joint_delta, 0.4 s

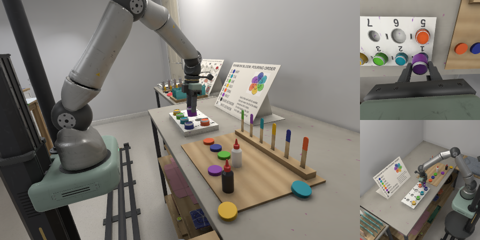R joints 7 33 36 102 -19 60 32, 493 171 116, -14 -2 -99, 7 -100 1, 43. Torso joints 492. Base. Camera 208 -686 383, 24 91 -33, 95 -29 -11

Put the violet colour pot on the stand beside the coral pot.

R415628485314480593525487 B500500500
